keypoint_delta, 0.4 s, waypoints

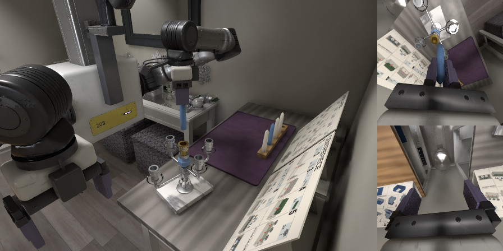R -183 261 219, 0 100 0, 62 0 79, 94. L -24 231 583, 0 100 1, -8 -1 100, 16. Base. Camera 593, -1 48 88, 100 2 0

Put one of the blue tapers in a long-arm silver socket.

R500500500 L435526436501501494499501504
